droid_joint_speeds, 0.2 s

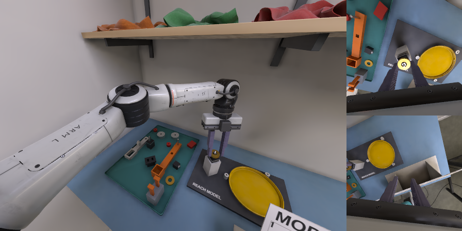R joints 142 64 -108 114 -57 108 -87, 334 -299 323, 0 0 -100, -65 -76 1, 40. L joints 98 -3 -97 49 -70 93 -108, 514 -33 145, -17 -6 -98, 34 -94 0, 39. Torso joints 338. Base. Camera 155 29 529, 80 27 -54, 32 -95 0

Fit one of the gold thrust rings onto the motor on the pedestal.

[0.00, 0.00, 0.00, 0.00, 0.00, 0.00, 0.00, 0.68, -0.07, 0.01, -0.03, 0.03, -0.04, -0.08, 0.01, 0.77, 0.000, 0.000, 0.000, 0.00]
